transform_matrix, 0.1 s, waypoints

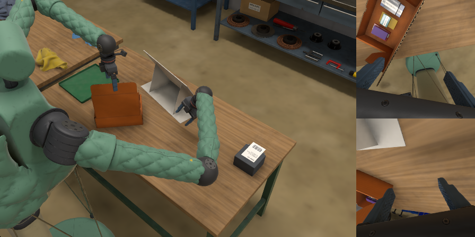R 776 -174 895, -29 42 -86, -19 -91 -38, 80. L 534 84 1150, -6 -5 -100, -39 -92 7, 110. Base. Camera -254 -1037 2251, 53 46 -71, 66 -75 1
right matrix: 0.939 -0.187 -0.288 0.776 -0.052 -0.906 0.419 -0.174 -0.339 -0.379 -0.861 0.895; gripper: 0.080
left matrix: 0.918 -0.393 -0.061 0.534 -0.396 -0.917 -0.051 0.084 -0.036 0.071 -0.997 1.150; gripper: 0.110
base: 0.000 0.000 0.000

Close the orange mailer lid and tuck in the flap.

right matrix: 0.941 -0.186 -0.283 0.776 -0.052 -0.905 0.422 -0.174 -0.335 -0.382 -0.861 0.895
left matrix: 0.893 -0.448 -0.051 0.529 -0.450 -0.892 -0.046 0.075 -0.025 0.064 -0.998 1.145
